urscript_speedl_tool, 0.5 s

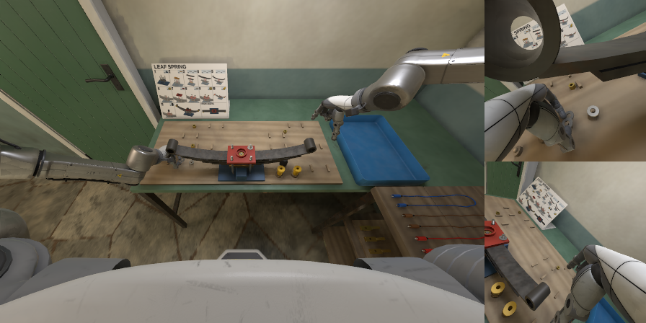R 295 413 443, 0 100 0, -34 0 94, 69, tips 9 -7 133, 16 109 135, 7 47 81, -11 43 71. L -315 662 458, 17 99 4, 4 3 -100, 6, tips 17 -36 123, 18 -68 124, 7 -47 75, -11 -43 67. Base. Head 0 55. Camera 690, 0 82 57, 100 0 0

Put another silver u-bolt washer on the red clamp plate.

speedl(in_tool([0.000, 0.001, 0.000, 0.00, 0.00, 0.00]), a=5) # right
rq_move(85) # right
set_thumb([0.000, 0.000, 0.000]) # right
set_index([0.000, 0.000, 0.000]) # right
set_middle([0.000, 0.000, 0.000]) # right
set_ring([0.000, 0.000, 0.000]) # right
speedl(in_tool([0.002, -0.002, -0.028, 0.00, 0.00, 0.00]), a=5) # left
rq_move(255) # left
set_thumb([0.000, -0.001, 0.002]) # left
set_index([0.001, 0.000, 0.000]) # left
set_middle([0.000, 0.000, -0.009]) # left
set_ring([0.000, -0.002, -0.007]) # left
set_base([0.000, 0.000, 0.000])
set_head([0.00, 0.00])
